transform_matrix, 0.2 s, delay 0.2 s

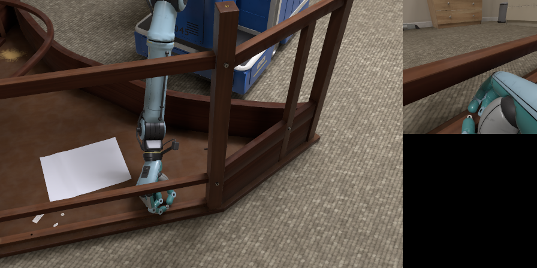R 973 316 43, 3 58 -82, 100 -5 0, 4, tips 21 40 128, 22 71 130, 7 52 88, -12 48 79, -25 47 71. Camera 1666 824 1287, -60 -34 -72, -51 86 2
matrix: 0.043 0.999 0.032 0.973 0.815 -0.054 0.577 0.316 0.578 0.001 -0.816 0.043; gripper: 0.004; thumb: 0.021 0.040 0.128; index: 0.022 0.071 0.130; middle: 0.007 0.052 0.088; ring: -0.012 0.048 0.079; little: -0.025 0.047 0.071

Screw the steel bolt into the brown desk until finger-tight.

matrix: 0.016 1.000 0.008 0.973 0.813 -0.017 0.582 0.315 0.582 -0.002 -0.813 0.043; gripper: 0.003; thumb: 0.021 0.041 0.128; index: 0.021 0.071 0.130; ring: -0.012 0.047 0.078
